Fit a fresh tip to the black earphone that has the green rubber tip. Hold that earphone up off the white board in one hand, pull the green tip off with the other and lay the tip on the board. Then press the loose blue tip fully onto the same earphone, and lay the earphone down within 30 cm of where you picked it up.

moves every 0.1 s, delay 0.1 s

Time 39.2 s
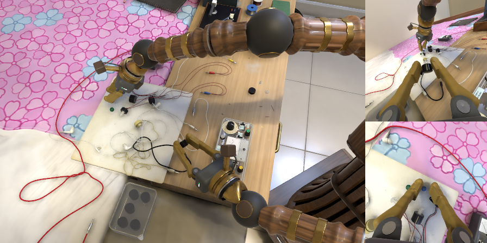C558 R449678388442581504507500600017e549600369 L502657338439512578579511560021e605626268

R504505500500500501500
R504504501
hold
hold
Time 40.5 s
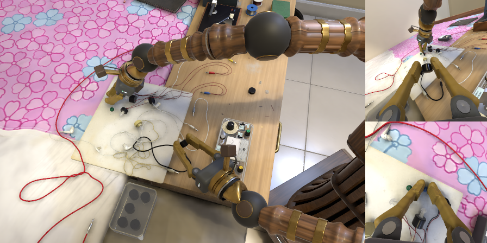C558 R448681387442581504506500600008e549602369 L502657338439512578579511560021e605626268

hold
hold
R504496502
R504491502
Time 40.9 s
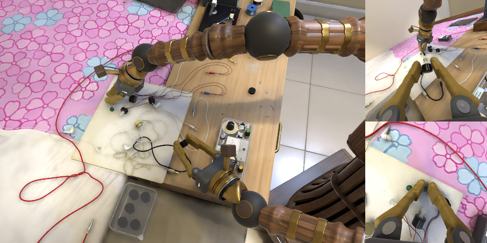C558 R448681387442581504506500600007e549602369 L502657338439512578579511560021e605626268

R506483500498499500500
R509475496496498500500
R515471490492495499500
R520470485489493498500
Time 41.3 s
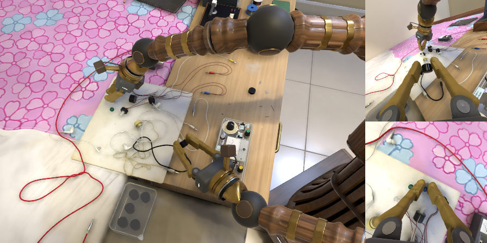C558 R450676387442581501505502600007e550598369 L502657338439512578579511560021e605626268

R525470479485490497500
R529471474482488497500
R531472471480487496500
R533472470479486496500
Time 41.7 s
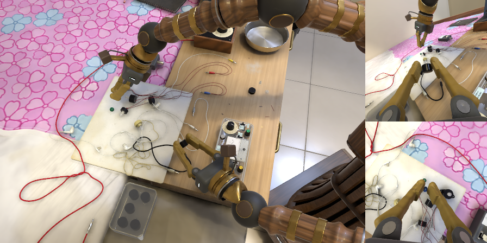C558 R456668381445582485496515599007e553585374 L502657338439512578579510560021e605626269

R533473470479486496500
R533475471479486496500
R532480472479486496500e502500517
R531484472479486496500
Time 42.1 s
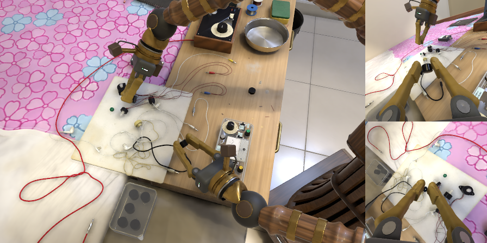C558 R467659370454577457482540590007e558576383 L502657338439512578579511560021e605626269

R531488474479486496500
R530490474479486496500
R531492474479486495500
R530493474479486495500
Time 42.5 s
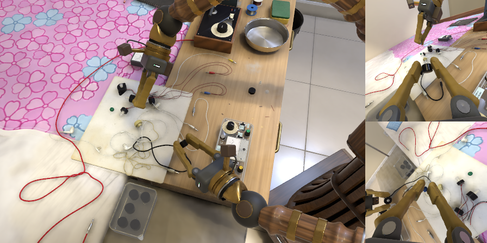C558 R476656362465567434472559575007e560574391 L502657338439512578579511560021e605626268

R531493475479486496500
R531493476479486496500
R531493475479486496500
R530493476480487496500
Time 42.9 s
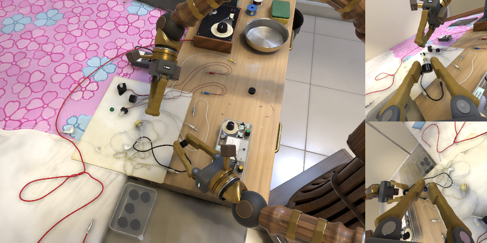C558 R484654355478554418466574558007e559577398 L502657338439512578579511560021e605626268

R527496477483489497500
R525498478486491498500
R521503479491494498500
R517505481
